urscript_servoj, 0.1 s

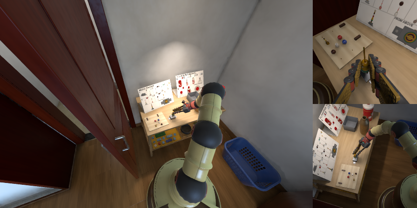R joints 48 44 23 81 60 54 40, 596 -328 117, 49 51 -71, 72 -70 0, 19. Torso joints 250. Camera 50 151 1002, 61 -29 -74, -43 -90 0
servoj([0.8302, 0.7758, 0.4046, 1.4111, 1.0516, 0.9479, 0.6934])
rq_move(219)
set_torso([0.250])

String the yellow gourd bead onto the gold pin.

servoj([0.8288, 0.7752, 0.4045, 1.4114, 1.0515, 0.9470, 0.6946])
rq_move(192)
